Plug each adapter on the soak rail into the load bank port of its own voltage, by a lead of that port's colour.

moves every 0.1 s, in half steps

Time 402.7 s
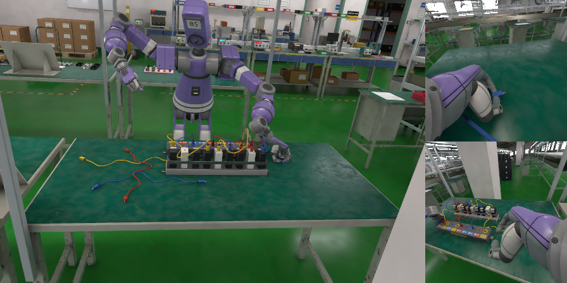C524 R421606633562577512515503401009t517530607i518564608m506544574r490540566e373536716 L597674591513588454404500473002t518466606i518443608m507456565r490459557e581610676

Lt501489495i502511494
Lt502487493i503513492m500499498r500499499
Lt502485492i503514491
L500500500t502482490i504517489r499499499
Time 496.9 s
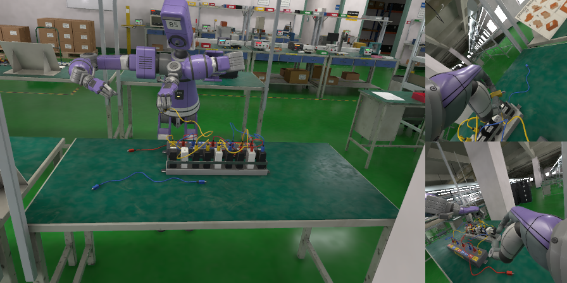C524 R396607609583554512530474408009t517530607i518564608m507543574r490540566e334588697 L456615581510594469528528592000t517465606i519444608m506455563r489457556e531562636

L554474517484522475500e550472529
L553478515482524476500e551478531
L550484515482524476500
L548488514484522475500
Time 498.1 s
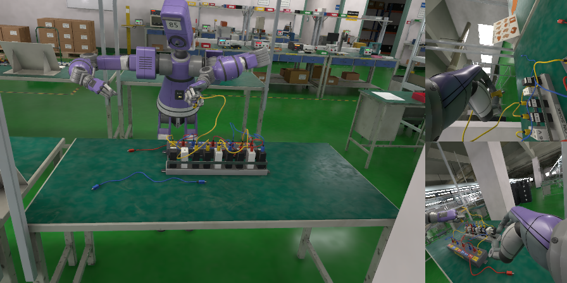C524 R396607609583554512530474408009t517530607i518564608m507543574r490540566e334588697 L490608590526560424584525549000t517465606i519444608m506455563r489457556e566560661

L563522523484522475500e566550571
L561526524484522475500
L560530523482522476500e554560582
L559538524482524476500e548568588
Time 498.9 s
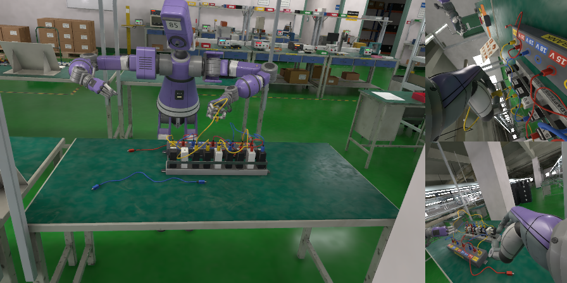C524 R396607609583554512530474408009t517530607i518564608m507543574r490540566e334589697 L515627600516532407598503518000t519465606i519444608m506455563r489457556e585585694

L529598512499502498500
L524586508
L523568506
L521548503t501481489i504518488
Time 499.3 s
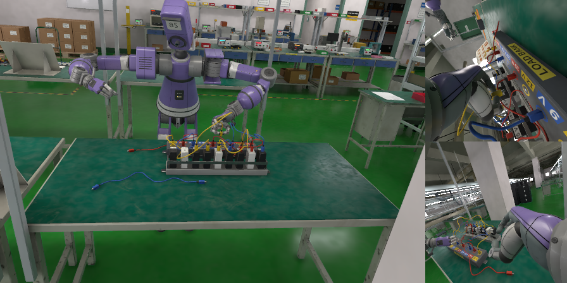C524 R396607609583554512530474408009t517530607i518564608m507543574r490540566e334589697 L521646602515532406599502517000t519465606i519444608m506455563r489457556e585592695

L516530502
L510516501
hold
hold
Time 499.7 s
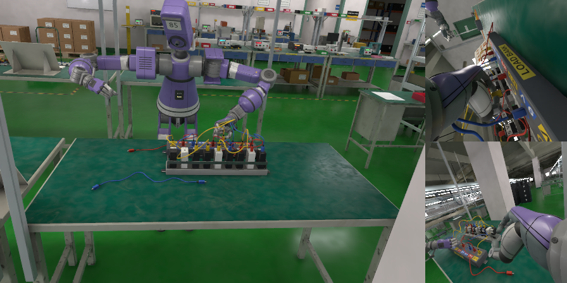C524 R396607609583554512530474408009t517530607i518564608m507543574r490540566e334589697 L524651602515532406599502517000t518465606i519444608m506455563r489457556e585594695

hold
hold
hold
hold
hold
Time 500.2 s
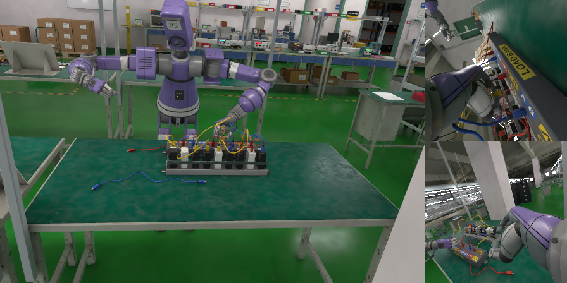C524 R396607609583554512530474408009t517530607i518564608m507543574r490540566e334589697 L524651602515532406599502517000t518465606i519444608m506455563r489457556e585594695

L499510496501500494500
L498520494502500489500
L499520496502500492500e497498481
L501516497
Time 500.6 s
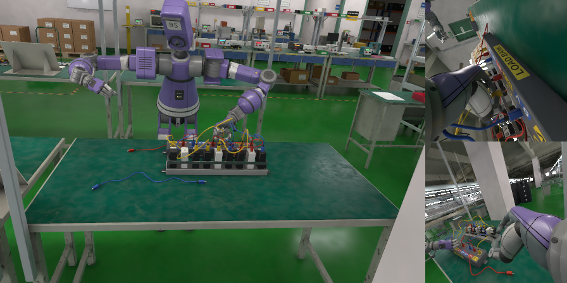C524 R396607609583554512530474408009t517530607i518564608m507543574r490540566e334588697 L524654602517532407599497517000t518465606i519444608m506455563r489457556e584594692

L501512497501500497500
L500510500
L500506500
L500504500
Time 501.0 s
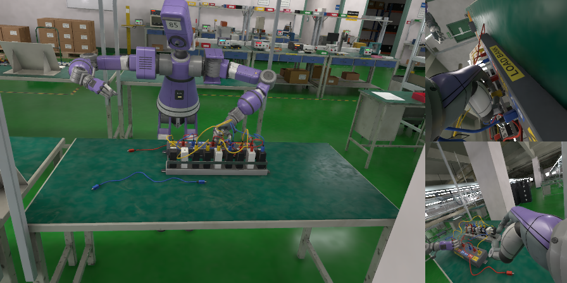C524 R396607609583554512530474408009t517530607i518564608m507543574r490540566e334588697 L524656601517532407599496517000t518465606i519444608m506455563r489457556e584594691

L500504500
L501506502
L501506502
L501506502
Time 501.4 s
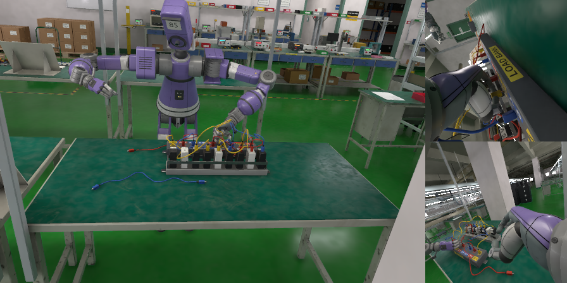C524 R396607609583554512530474408009t517530607i518564608m507543574r490540566e334588697 L524656601517532407598496517000t517465606i519444608m506455563r489457556e584595691

L501508502
hold
L501508502
hold
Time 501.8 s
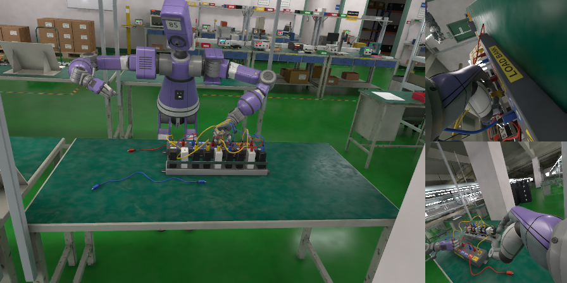C524 R396607609583554512530474408009t517530607i518564608m507543574r490540566e334588697 L524656601517532407599496517000t517465606i519444608m506455563r489457556e584595691

hold
L504510502
L504512502
hold
L504514502
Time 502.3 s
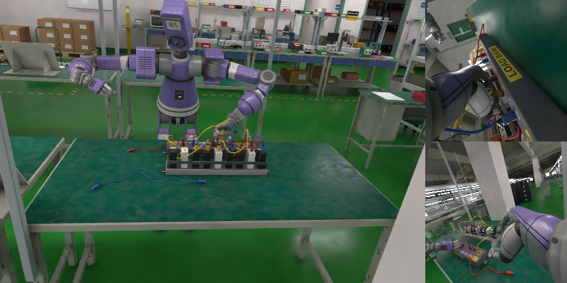C524 R396607609583554512530474408009t517530607i518564608m507543574r490540566e334588697 L524657601517531407599496517000t516465606i519444608m506455563r489457556e584595691

L504518502
L504518502
L504516502t505482489
L504514502
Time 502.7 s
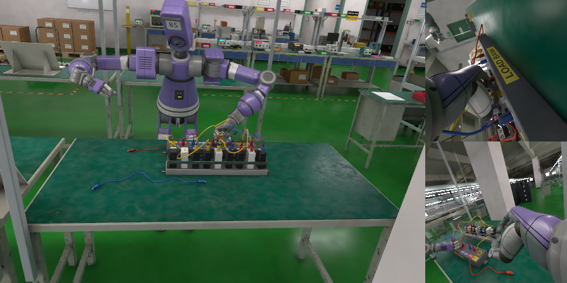C524 R396607609583554512530474408009t517530607i518564608m507543574r490540566e334588697 L524658601517532407599496517000t517465606i519444608m506455563r489457556e583596690

L503514505
L503516505
hold
L503518505
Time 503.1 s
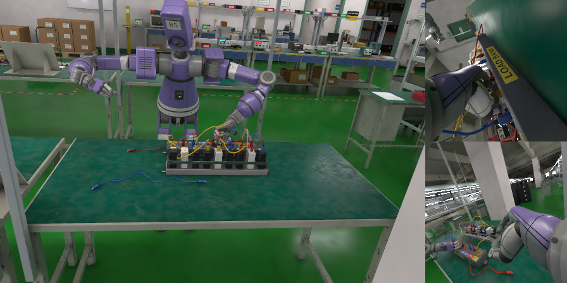C524 R396607609583554512530474408009t517530607i518564608m507543574r490540566e334588697 L524658601517531407599496517000t517465606i519444608m506455563r489457556e583596690

hold
L505516504t503481489
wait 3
L502510503t503486493i503515491m500500499
L501504502t503490495i502512494
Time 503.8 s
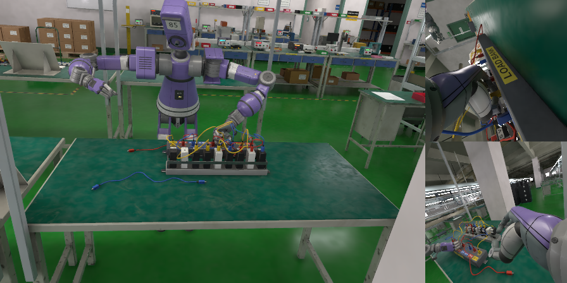C524 R396607609583554512530474408009t517530607i518564608m507543574r490540566e334588697 L524659601517532407598496517000t516464606i519444608m506455563r489457556e583596690

L500500500500500500500t503492496i502509495
L500498500t502494498i500508496
Lt500495498i497507496
Lt500496499i499506497m500500501
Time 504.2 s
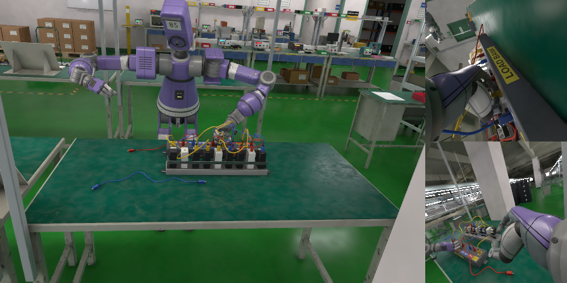C524 R396607609583554512530474408009t517530607i518564608m507543574r490540566e334588697 L524658601517532407598496517002t517466606i519444609m506455562r489457556e583596690

Li501505497r500500501
Lt501497499i501504498m500501503r501501502
Lm500501503
Lm500501503r500501503
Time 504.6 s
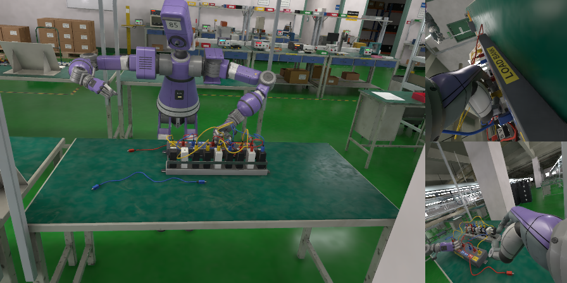C524 R396607609583554512530474408009t517530607i518564608m507543574r490540566e334588697 L524658601517532407598496517002t517466606i519443609m506456565r490458557e583596690

Lt500497499m500500503
Li500504498r500501502
Lt500498499i500503498
Lt500499500i500501500m500500499r500500499
Lt500501500i501500500
Lt500502500i500499500
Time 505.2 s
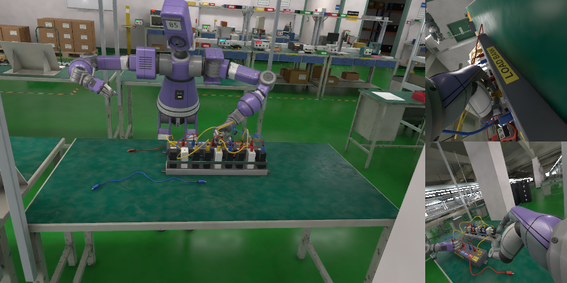C524 R396607609583554512530474408009t517530607i518564608m507543574r490540566e334588697 L524658601517531407599496517003t517467607i518442609m506456567r490458559e583596690

Lt500502500i500498499
Lt500503500i499497500
Lt500505500i499493500m500500501r500500501
Lt500506500i499492499m500501504r500501504
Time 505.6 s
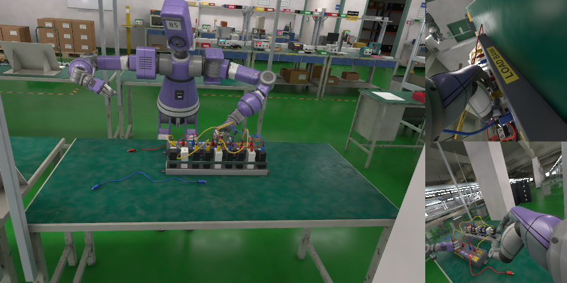C524 R396607609583554512530474408009t517530607i518564608m507543574r490540566e334588697 L524658601517531407599496517006t517469606i518440608m506456566r490458559e583596690

Lm500500506r500501505
Lt500505501i499493500m500500505r500501505
Lt500506502m500500502
Lm500500502r500500502
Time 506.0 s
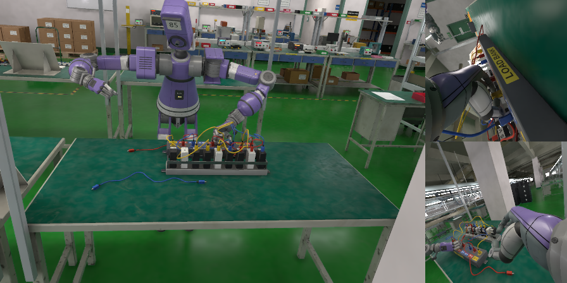C524 R396607609583554512530474408009t517530607i518564608m507543574r490540566e334588697 L524658602517531407599496516008t517470605i518438606m506457572r490460565e583596691

L499498498t500506502i499494502m500500502
L496490505t500507501i498493502
L493480514t499506501i498494502
L487470520i498495502
